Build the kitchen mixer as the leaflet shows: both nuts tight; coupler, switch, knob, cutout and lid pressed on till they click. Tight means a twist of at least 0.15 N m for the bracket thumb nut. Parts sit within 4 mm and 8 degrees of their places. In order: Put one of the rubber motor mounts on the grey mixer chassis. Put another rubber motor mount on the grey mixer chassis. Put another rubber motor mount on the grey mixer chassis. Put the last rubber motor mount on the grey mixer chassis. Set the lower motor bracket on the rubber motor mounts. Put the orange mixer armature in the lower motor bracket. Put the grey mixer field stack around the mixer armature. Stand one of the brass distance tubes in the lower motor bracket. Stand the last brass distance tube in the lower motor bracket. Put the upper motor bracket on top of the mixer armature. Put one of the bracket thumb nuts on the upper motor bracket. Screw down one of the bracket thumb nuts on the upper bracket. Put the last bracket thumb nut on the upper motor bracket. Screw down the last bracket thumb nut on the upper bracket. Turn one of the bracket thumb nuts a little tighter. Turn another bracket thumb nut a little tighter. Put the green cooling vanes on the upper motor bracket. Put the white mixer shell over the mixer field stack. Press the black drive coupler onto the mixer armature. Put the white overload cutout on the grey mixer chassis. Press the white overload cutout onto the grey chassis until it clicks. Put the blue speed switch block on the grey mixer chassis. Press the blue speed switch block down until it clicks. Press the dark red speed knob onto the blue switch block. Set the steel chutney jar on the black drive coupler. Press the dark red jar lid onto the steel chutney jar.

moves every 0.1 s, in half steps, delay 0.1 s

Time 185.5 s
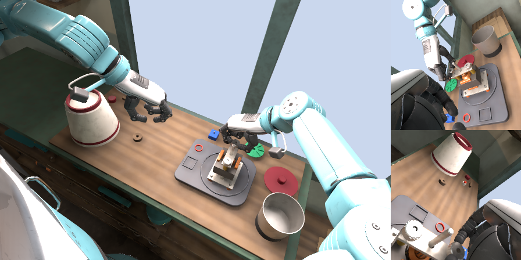C549 R540631342500600502420499560009t518530607i518563608m506545565e558571260 L483608340500600500400500495004t517467606i518439608m506457574e397565378

R500508500
hold
hold
hold
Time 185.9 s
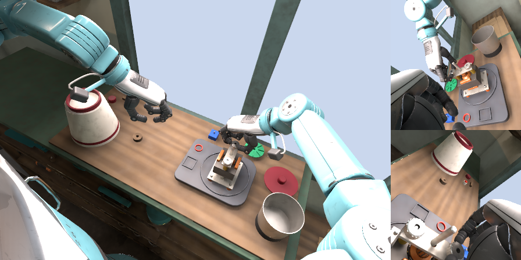C549 R540632342500600502420499560009t518530607i518563608m506545565e558571260 L483608340500600500400500495004t517467606i518439608m506457574e397565378

R500500500500514500500e505488490
R500502500500534500500
R503502501500558500500
R503502501499572498500m500500499e511446469
